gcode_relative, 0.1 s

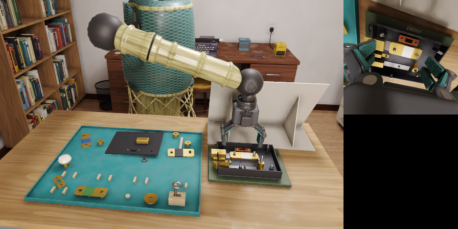R 756 130 84, 0 1 -100, 37 93 1, 111. Base. Camera 1492 -305 641, -85 21 -48, 24 97 0

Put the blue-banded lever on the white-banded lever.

G91 G1 X-8.8 Y-21.1 Z-0.6 A0.2 B-0.4 C-2.2 S111.7
